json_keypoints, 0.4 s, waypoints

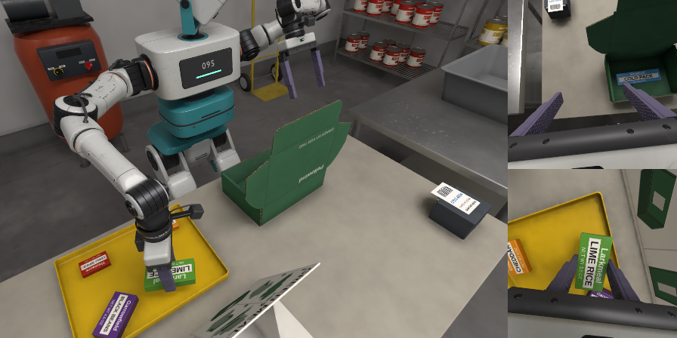R 578 -421 68, 0 0 -100, 87 -49 0, 57. L 394 227 280, 46 0 -89, 0 -100 0, 128. Base. Camera 999 -524 734, -58 49 -65, 64 76 1
{"right": {"points": [577.8, -420.6, 188.3, 543.8, -402.3, 68.3, 611.3, -439.9, 68.3]}, "left": {"points": [338.9, 226.8, 386.3, 394.0, 153.1, 279.5, 394.0, 301.0, 279.9]}, "base": [0.0, 0.0, 0.000]}

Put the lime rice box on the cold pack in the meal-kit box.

{"right": {"points": [537.7, -374.1, 238.3, 508.8, -358.1, 118.1, 567.4, -391.5, 118.5]}, "left": {"points": [337.5, 226.5, 385.1, 394.3, 152.8, 279.3, 394.3, 300.6, 279.5]}, "base": [-0.6, -0.1, 0.000]}
